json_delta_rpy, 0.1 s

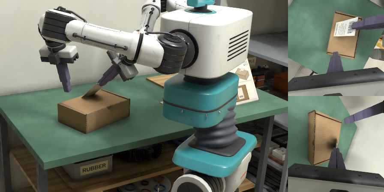R 452 -5 156, 70 -10 -70, 70 -12 71, 0. L 526 112 149, -4 -26 -97, -98 -18 9, 0. Base. Camera -509 1312 707, 48 -81 -35, -85 -52 4

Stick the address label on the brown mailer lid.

{"right": {"position": {"x": -4.4, "y": 1.1, "z": -7.3}}, "left": {"position": {"x": -1.1, "y": -21.5, "z": -5.3}}}
